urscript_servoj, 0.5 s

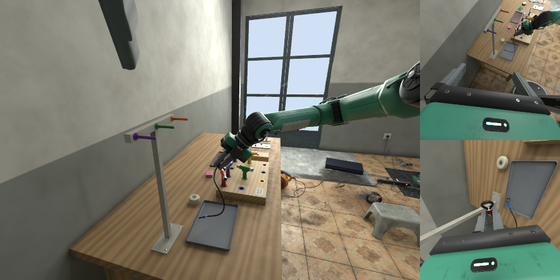R joints 19 70 -31 120 -138 56 123, 577 -394 271, 66 7 -75, -72 -21 -66, 13. L joints 72 30 -25 106 -95 100 -15, 591 132 642, 33 -65 -68, -94 -27 -20, 110. Torso joints 767. Camera 430 265 615, 25 -91 -34, -97 -25 -3
servoj([0.3288, 1.2192, -0.5399, 2.0921, -2.3999, 0.9820, 2.1417]) # right
rq_move(226) # right
servoj([1.2603, 0.5277, -0.4447, 1.8447, -1.6564, 1.7373, -0.2635]) # left
rq_move(0) # left
set_torso([0.767])

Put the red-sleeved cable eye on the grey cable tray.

servoj([0.1674, 1.3099, -0.4634, 1.9997, -2.2816, 0.7736, 2.2795]) # right
rq_move(255) # right
